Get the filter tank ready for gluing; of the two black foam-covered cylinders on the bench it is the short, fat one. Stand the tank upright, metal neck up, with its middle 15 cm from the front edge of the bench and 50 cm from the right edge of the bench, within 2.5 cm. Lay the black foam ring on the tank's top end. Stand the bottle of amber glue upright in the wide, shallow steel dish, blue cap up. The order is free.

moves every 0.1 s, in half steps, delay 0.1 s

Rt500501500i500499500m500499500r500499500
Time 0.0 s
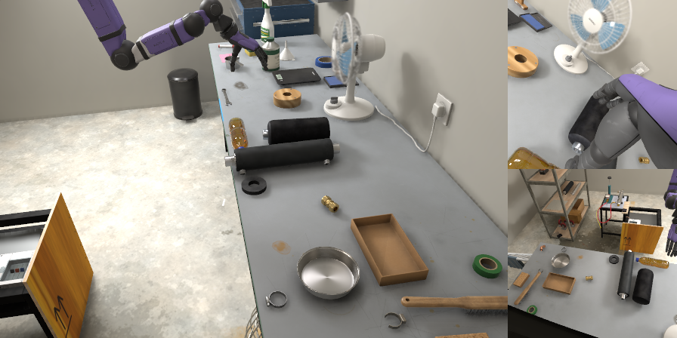C536 R494633597499600500599501514093t515490622i521603619m504605623r487605619l472601598e394611579

R497510494503500499500t500505500i500496501m500495500r500495500l500497502
R493524483507502499500
R484540469512502499500m500496500
R480548460517500498500
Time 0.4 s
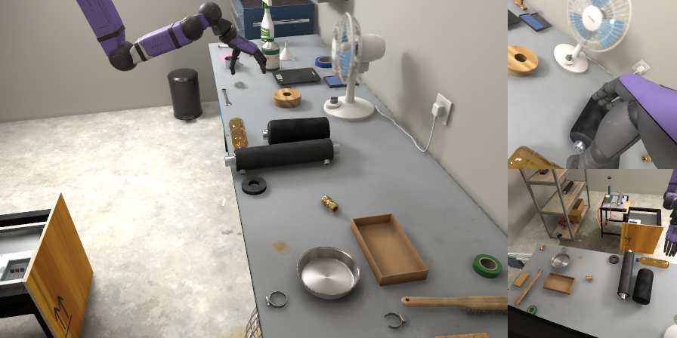C536 R493635596500600502599500514091t515494622i521600620m504601623r488601620l472599600e392611578

R473554452522500500500
R470550449523500503500i500503499
R469540450522500505500t500506501i500501500m500498500
R470534458520500506500t500501500m500499500
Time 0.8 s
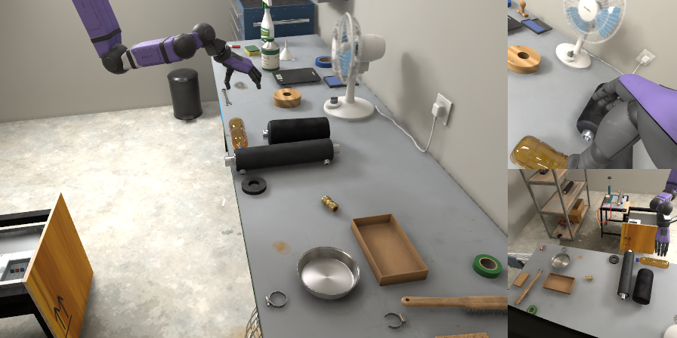C536 R488645587500599516599498513090t515495622i521600620m504600623r487600620l472598600e388612574

R475524465517500507500t500499500i500498501m500501500
R479518471515500506500m500501500
R485512481510500503500i500498501
R493506492
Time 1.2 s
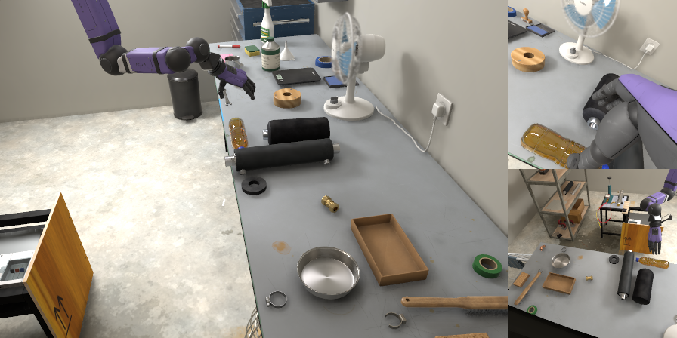C536 R482651580496595530599500513089t515496622i521600620m504600623r487600620l472598600e387612570

hold
hold
hold
R500504500
R500514500e503514499
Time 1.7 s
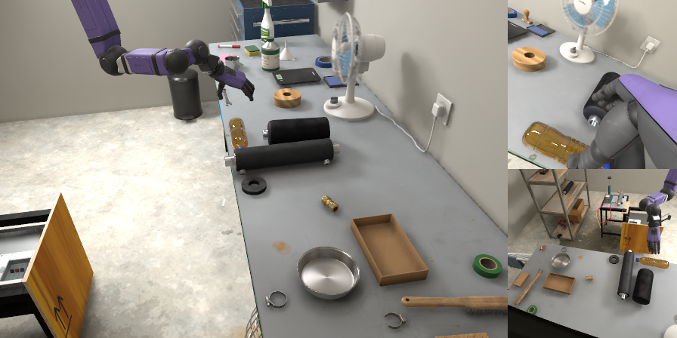C536 R482651579496595531599500513088t515496622i521599621m504600623r487600620l472598600e387612570

R500530500e504532497
R500544500e503544499
R500554500e497546501
R500556500e496546503
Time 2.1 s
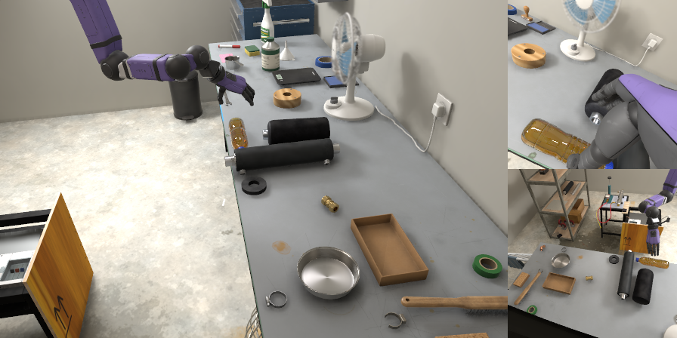C536 R482657579496595531599500513088t515496622i521599621m504600623r487600620l472598600e387617570

R500550500e500544500
R500546500e500544500
R500544500e501544498
R500544500e501544498
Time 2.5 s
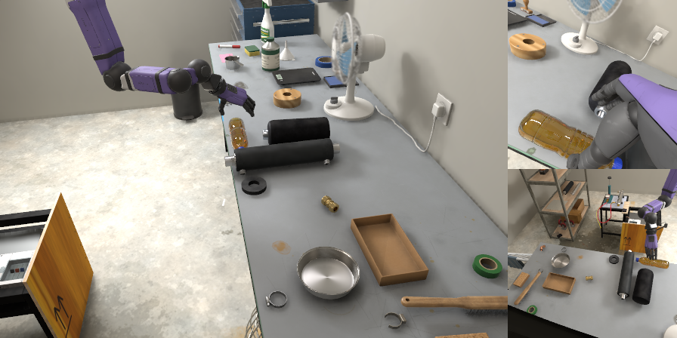C536 R482666579496595531599500513088t515496622i521599621m504600623r487600620l472598600e387627570

R500542500e501544498
R500544500e501544498
R500542500e503544499
R500532500e506542497
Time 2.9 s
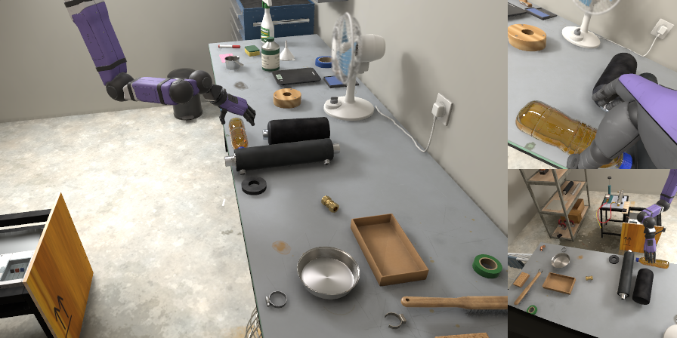C536 R482676579496595531599500513088t515496622i521599621m504600623r487600620l472598600e387636570

R500516500e506526497
hold
hold
hold
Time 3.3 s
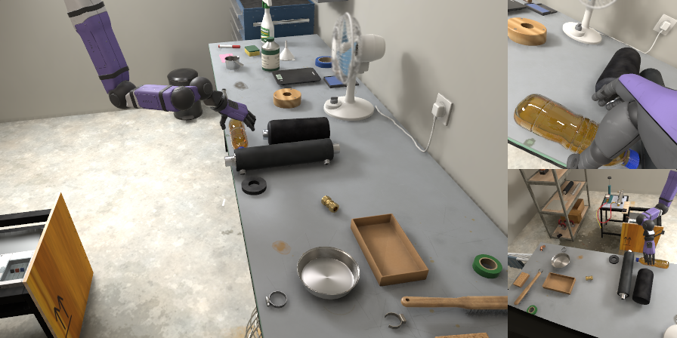C536 R482681579496595531599500513088t515496622i521599621m504600623r487600620l472598600e388642570

hold
R500520509t500504500i500495501m500495500r500495500l500496502
R498538517500498500500
R495548522i500497501m500495500
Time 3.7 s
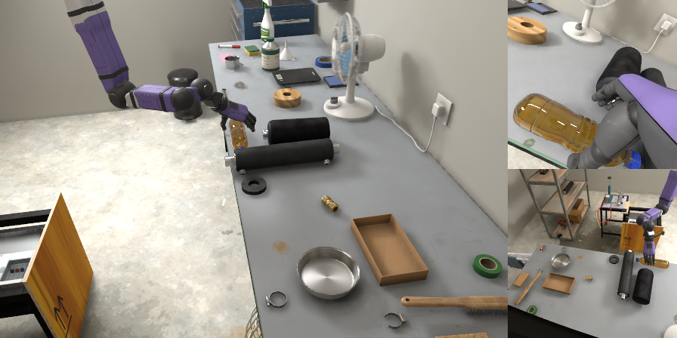C536 R482683580496595531599500513084t515497622i521596621m504597623r488598620l472596601e387642570

R498546517t500504500i500498501m500497500r500497500l501497501
R500540513t500501500i500497501m500499500
R499532511t500507500i500494501m500499500r500498500
R499522506t500502500i500499500m500499500
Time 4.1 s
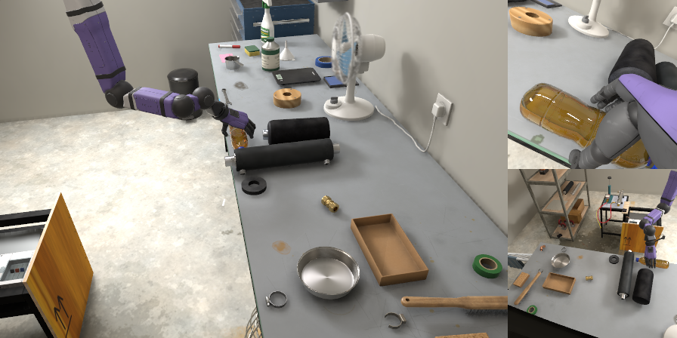C536 R481692584495595531599500514077t515501622i521593622m504594623r488594620l472593603e383643573

R498516504t500511500i500496501m500496500
Rt500499500i500503500m500499500l500499501
R499504502
Rl499500500
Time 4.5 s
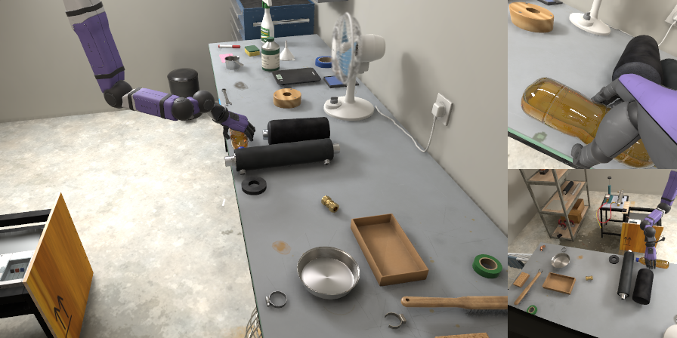C536 R481695585496595531599500514069t515507622i521590623m504591623r488593620l472592603e382643574

Rl500501500
Rt500503500i500496501m500496500r500496500l500497501
Rt500505500i500495501m500495500l500496501
Ri500495501m500495500r500495500
Ri500495500m500495500r500495500l500499500
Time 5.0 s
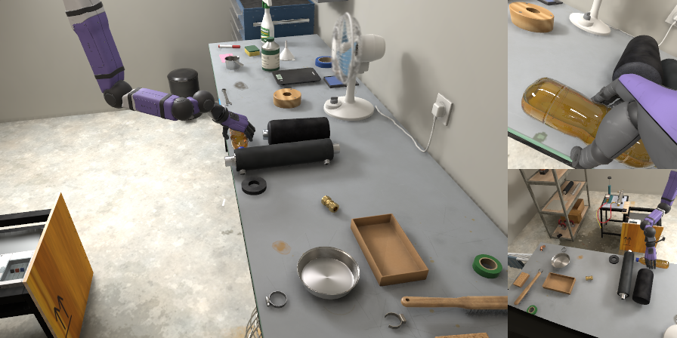C536 R481695585496595531599500514068t515506622i521589623m504589623r488590620l472589604e382643574

Rt500502500m500495500r500495500l500502500
Ri500497500m500495500r500495500l500503499
Rt500502500i500495500m500495500r500495500l500506498
Rt500503500i500495500m500495500r500495500
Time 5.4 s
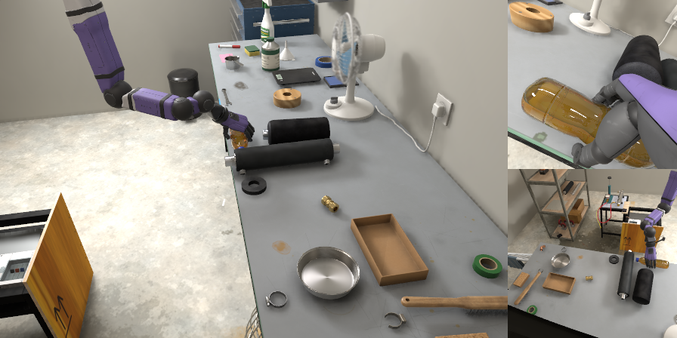C536 R481695585496595531599500514059t515509622i521584623m504583623r488584620l472590604e382643574

Rt500504500i500501500m499500500r500495500
Rt500504500m500501500r500495500
Rt500504499i500497500m500498499r500499500
Rt501513498i500491500m500494499r500498500l500499500
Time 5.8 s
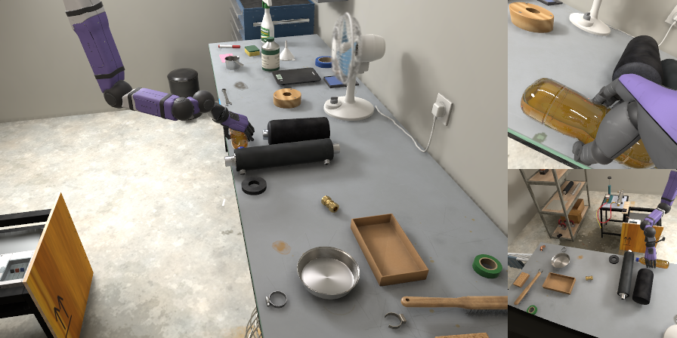C536 R481695585496595531599500514056t515511622i521582623m504582623r488580620l472595602e382643574

Rt501521496i500486499m500492499r500497499
Rt501522496r500496499l500501500
Ri499488499m500492499l500504498
Rt501522496r500496500
